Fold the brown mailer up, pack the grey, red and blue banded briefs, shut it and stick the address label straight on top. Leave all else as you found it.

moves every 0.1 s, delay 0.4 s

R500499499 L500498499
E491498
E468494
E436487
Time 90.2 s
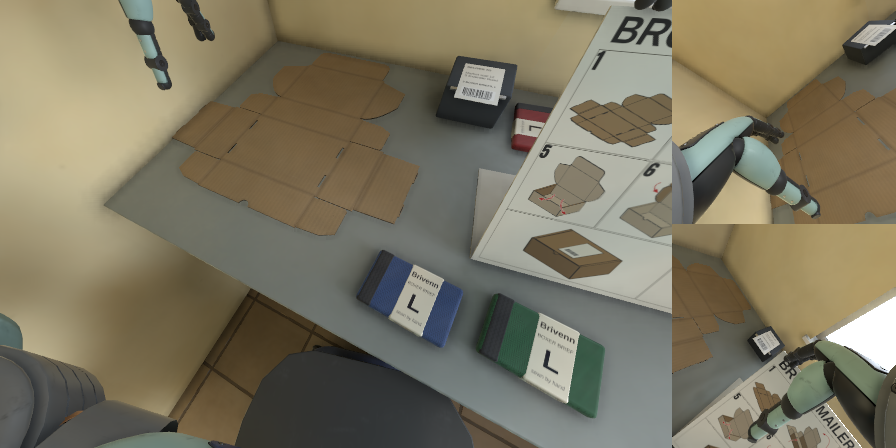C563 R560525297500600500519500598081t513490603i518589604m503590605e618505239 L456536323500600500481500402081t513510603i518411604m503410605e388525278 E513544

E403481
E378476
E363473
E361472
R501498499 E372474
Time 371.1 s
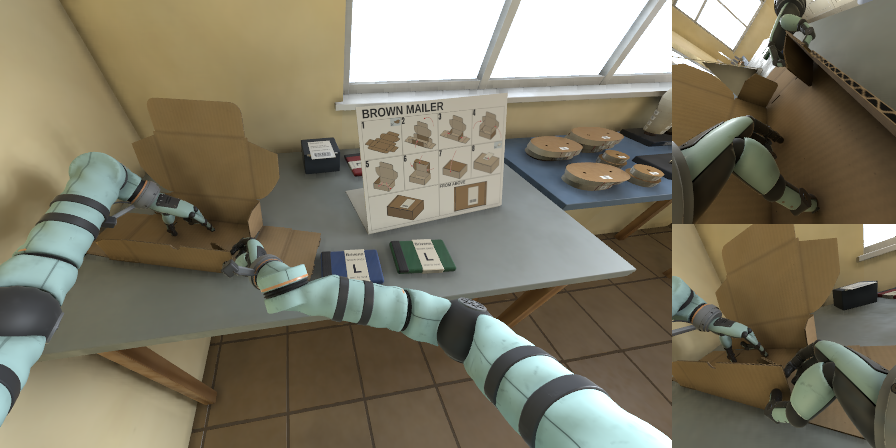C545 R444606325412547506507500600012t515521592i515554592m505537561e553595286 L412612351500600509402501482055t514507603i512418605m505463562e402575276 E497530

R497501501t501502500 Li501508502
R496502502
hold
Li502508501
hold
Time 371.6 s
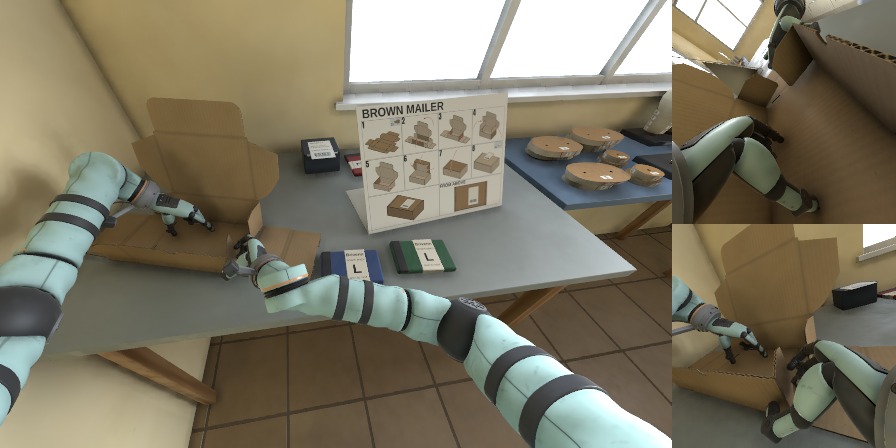C545 R444606325412547506507500600030t512509591i513568591m505537562e553595286 L412612351500600509402502482055t514508603i513418605m505463562e402575276 E497530

Rt500501499 Li502507501
R499500501t500500499i500501500
R513499499500501494500t500498500i500502500e512494506
R532497497500502486500t500498500e525489510
R539494503501498479500t500497502i500502502e529476516 Li502508501
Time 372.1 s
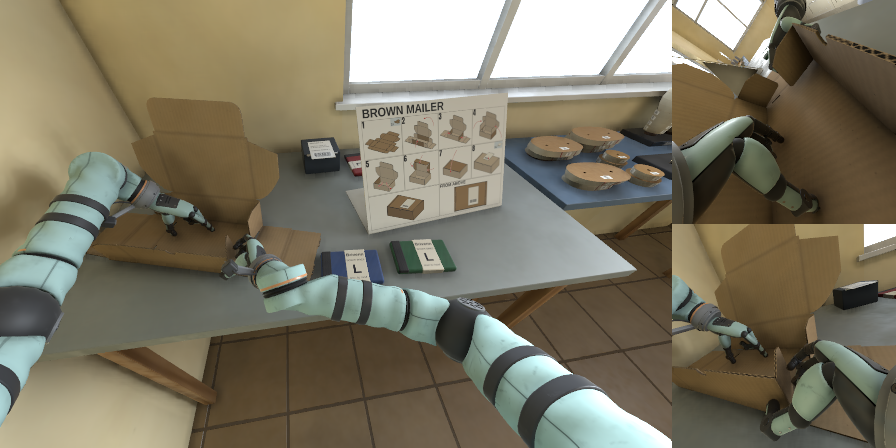C545 R444606325412547506507500600029t513510591i513568591m505537562e552595286 L412612351500600509402502482055t515508603i513418605m505463562e402575276 E497530

R535492512501492474500t500498501e525460522
R532492520503487472500t500498502i500501502
R530493525504484473500i500501501 Li501509502
R528496529506481476500
R526497532507478479500 Li501508502
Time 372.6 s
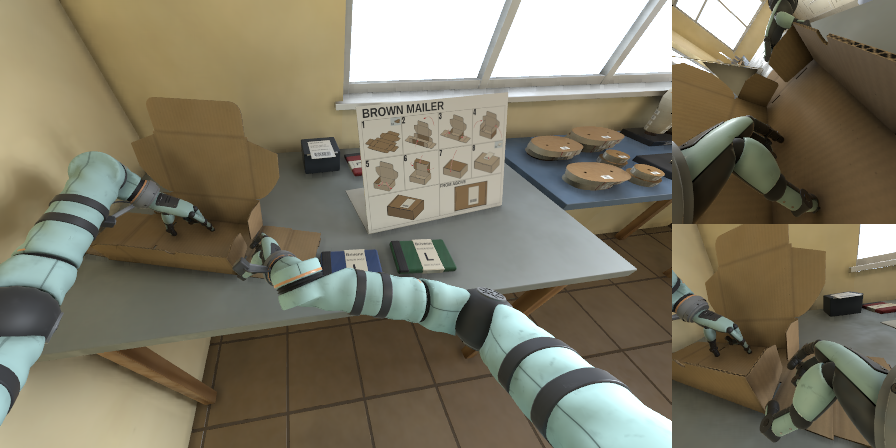C545 R456605325422562507507497600032t513509591i513570592m505537562e561590290 L412612351500600509402502482055t515508603i513418605m505463562e402575276 E497530

R525498531507477481500
R523500527508476483500t500501499i500499498
R520504518509475484500t500503499i500498500
R518508510510474485500t500501499i500499499
R517511505509474486500t500503500i500497500
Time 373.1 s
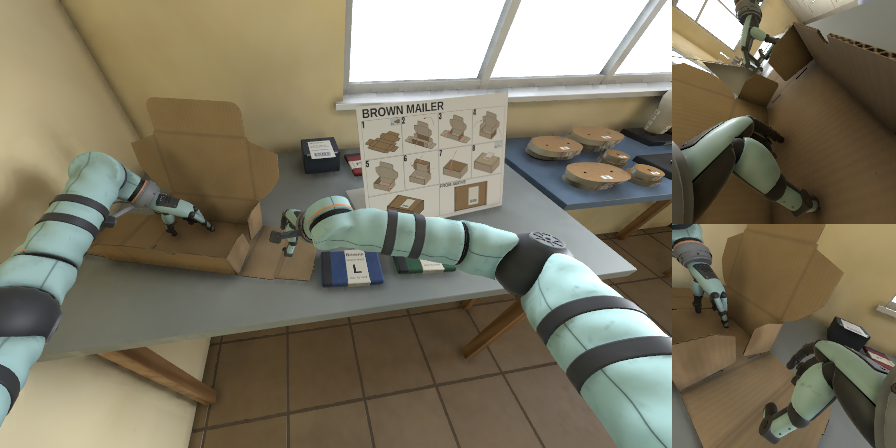C545 R474603339457590497472490595035t513507593i513571594m505537562e571567299 L412612351500600509402502482055t515508603i513418606m505463562e402575276 E497530

R515511502509475487500t500508499i501492498m500500498
R509508502506483492500t501514498i502487497m500500497
R502503501502493496500t500499498i500502499m500500501
hold
Rt499493500 Li502507501
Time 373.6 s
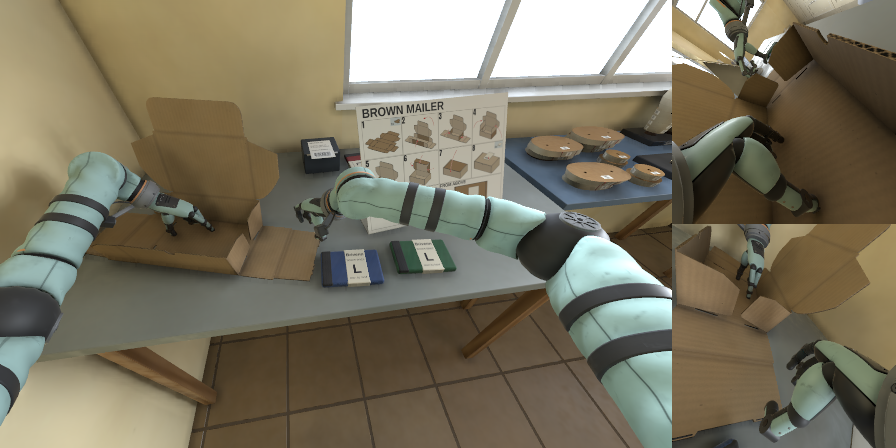C545 R487606348486599501428489569032t513509592i513569592m505537562e575560299 L412612351500600509402502482055t515508603i513418606m505463562e402575276 E497530

Li501507501
hold
hold
R498501501500500500500
hold
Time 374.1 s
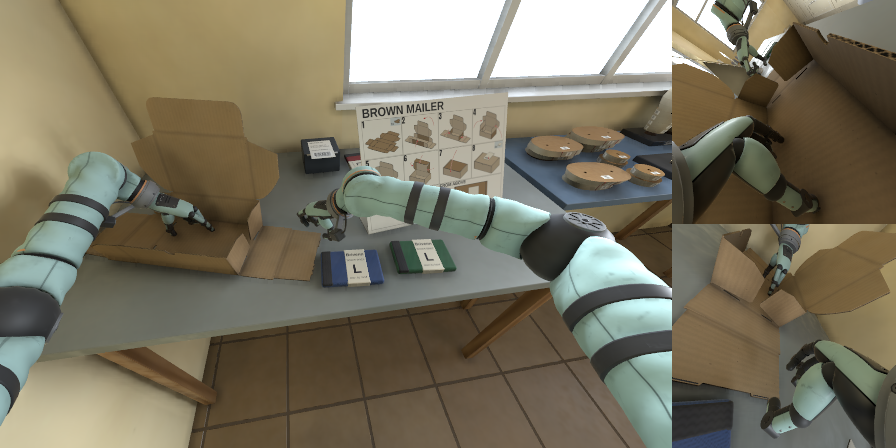C545 R490608348493600505418491556028t513511591i513568591m505537562e576560299 L412612351500600509402502482055t515508603i513418606m505463562e402575276 E497530

R498500501
hold
hold
Li502508501
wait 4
Li501509502
hold
R497504501 Li501508502
R495511502
R494515502 Lt503497500
R495514501500499500500
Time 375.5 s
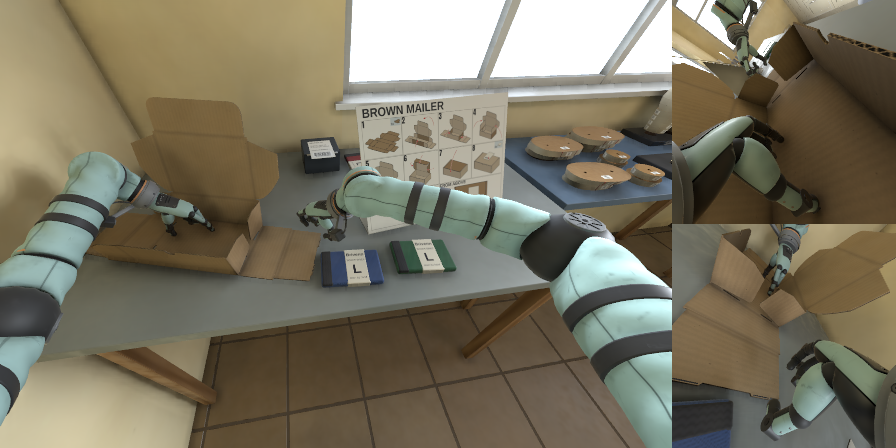C545 R490608348493600505418491557029t512511591i513569591m505537563e576561299 L412612351500600509402502482055t515508603i513418605m505463562e402575276 E497530

R497510501
R498505501
R496501501
R493500501 Li502507501
R492501501
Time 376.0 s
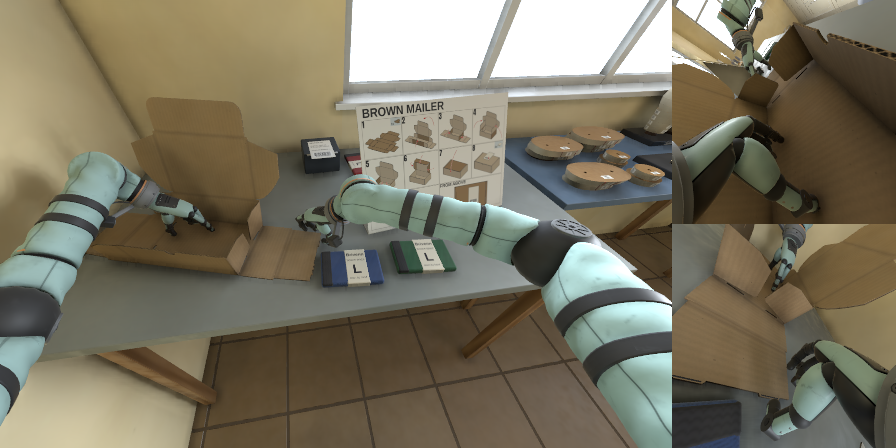C545 R489614348492600505418491556029t512511591i513569591m505537563e574564299 L412612351500600509402502482055t515508602i513418606m505463562e402575276 E497530

R491501502
R492500502t501500500 L497516498
Lt503497501
Li502508502
Rt502503499
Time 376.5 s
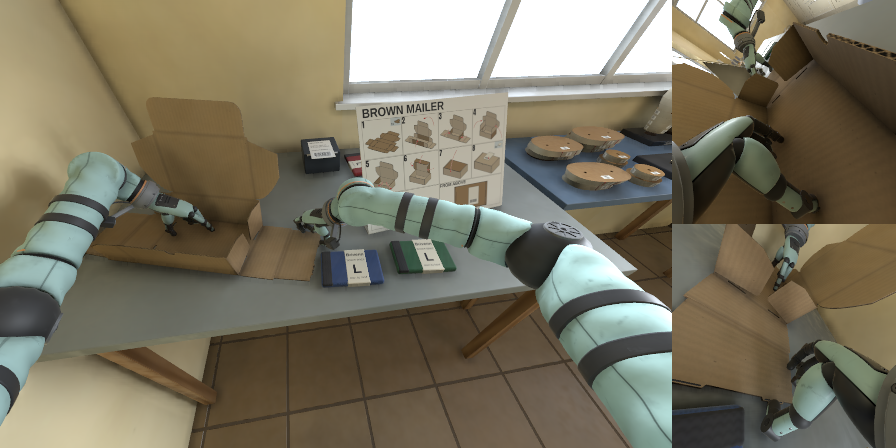C545 R487615349492600505417491556030t512510591i513569591m505537563e573565299 L412612351500600509402502482055t515508602i513418605m505463562e402575276 E497530

Rt503504498
hold
R495500500t503504498 Li502507501
R496498500t503504498 Lt502497500
R496496500501500501500t503504498 Li502506501
R496495500501501502500t503504498 Lt503497500
R495497501501501502500 Lt503497501
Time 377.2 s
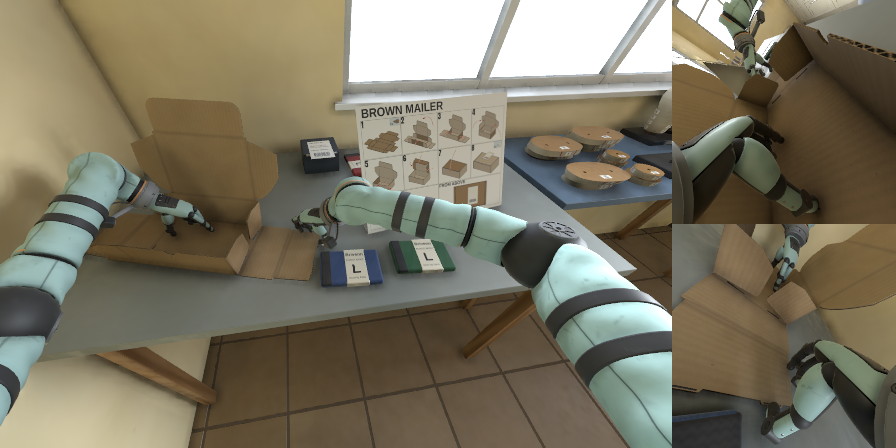C545 R486615349493600505417491556032t512508591i513569591m505537563e571565299 L412612351500600509402502482055t514508603i513419606m505463562e402575276 E497530

hold
Rt503503498
hold
Lt502497500
R494498500500500501500
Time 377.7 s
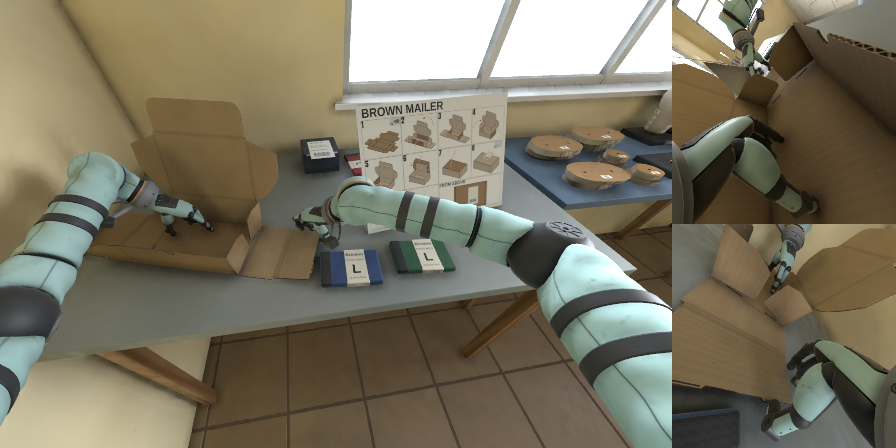C545 R486613349490599507418488556030t512510591i513569591m505537563e573565299 L412612351500600509402502482055t514508602i513418606m505463562e402575276 E497530

R493493500502500504500t503502499 Lt503497500
R493488501504500506500 Lt504497501
R493487501505500507500e507499499 Lt503497501
R492488500505501507500
R492488500504501507500
R491489500504500507500 Lt502497500
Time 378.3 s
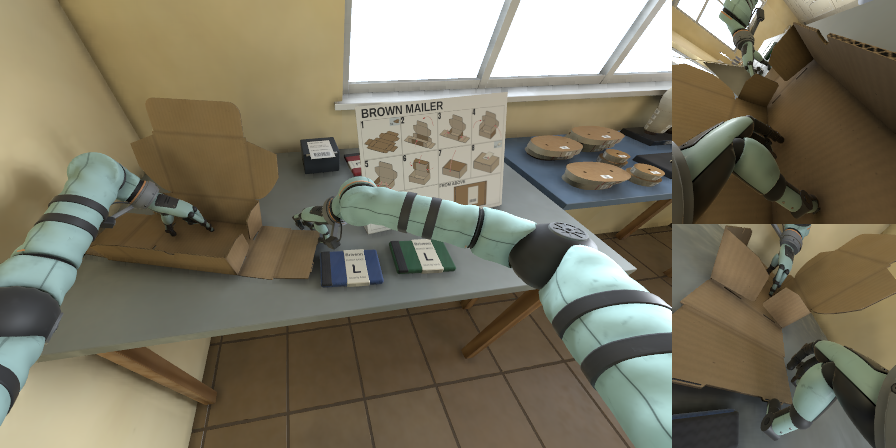C545 R486612349488599509418485555029t513511590i513569591m505537563e574565299 L411612351500600509402502482055t514508602i513418606m505463562e402575276 E497530

R490489501504500507500t503501499 Li502507501
R489490501504500506500 Lt503497500
R489490501504500506500t503500499
R490492501503500505500
Li502508502
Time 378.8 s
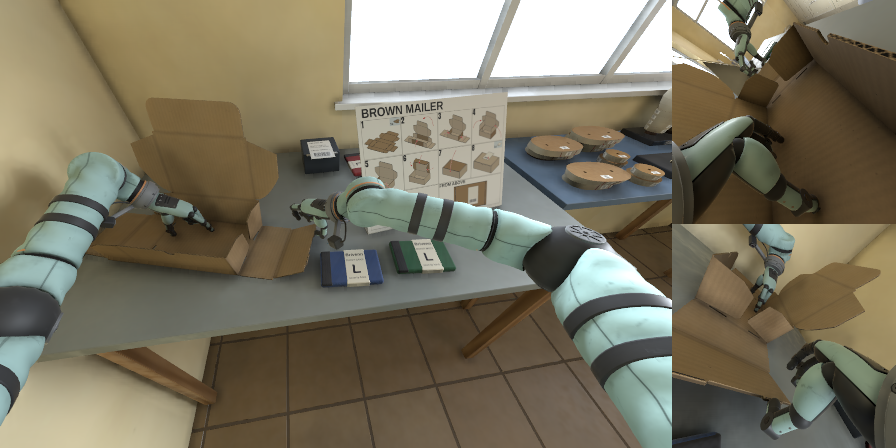C545 R484604349475595517421469553029t513511590i513569591m505537563e579565298 L412612351500600509402502482055t514508603i513418606m505463562e402575276 E497530

R495500500
Rt502499500
Rt501498500
hold
Rt501498500
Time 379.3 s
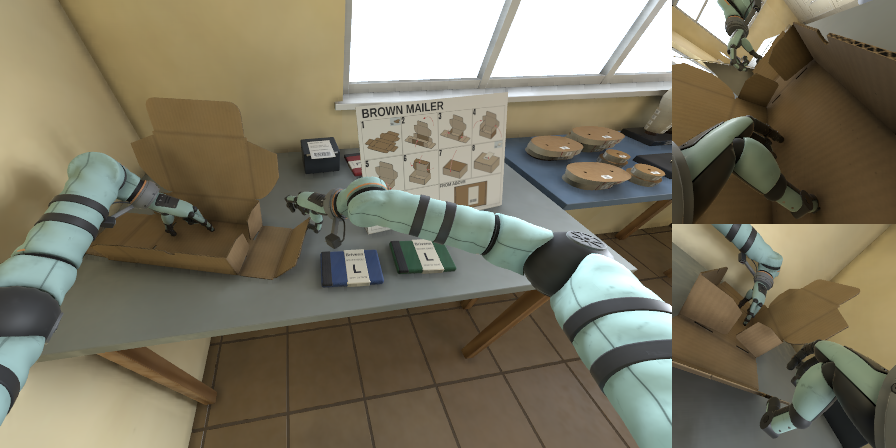C545 R481599349466592522424460551028t514512590i513569591m505537563e579567297 L412612351500600509402502482055t515508602i513418605m505463562e402575276 E497530

hold
R499505500499500498500
R504512500496500494500
R508514500494501492500
R511514499494501492500
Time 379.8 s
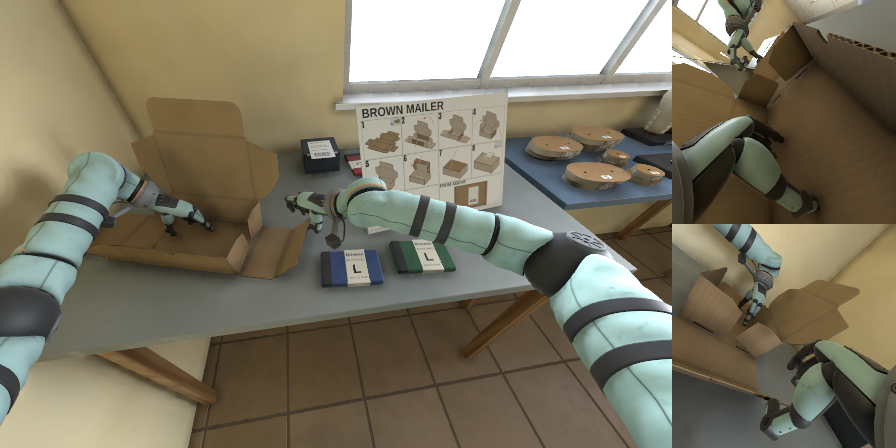C545 R481599349466591522424460551030t513510591i513569591m505537563e579567297 L412612351500600509402502482055t515508602i513418606m505463562e402575276 E497530

R510514500496500493500t500501499i499499500 Li501507501
R507516501498500496500
R502516502t499502500i500498500
R496514502t499501500i500499500
R488510502t499502500i500498500 Lt502498501
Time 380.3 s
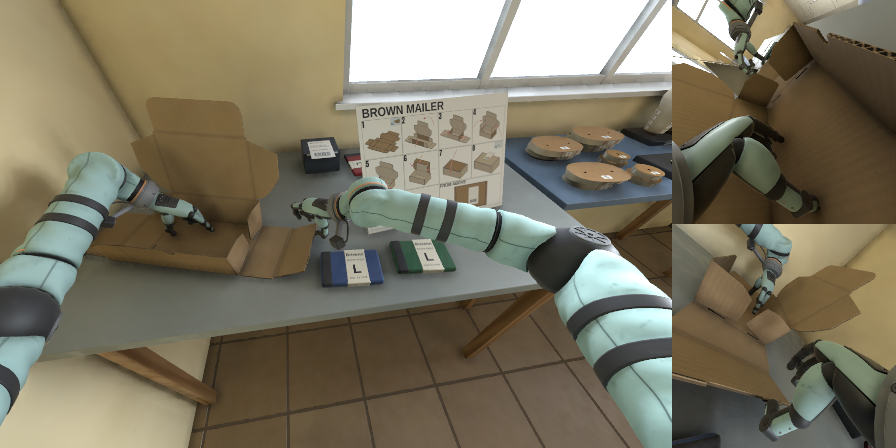C545 R487606348477596516421472554031t514510591i513569591m505537563e581565297 L412612351500600509402502482055t515508602i513418606m505463562e402575276 E497530

R482504503t500501500i500499500
R483500502
Li501508502
hold
hold
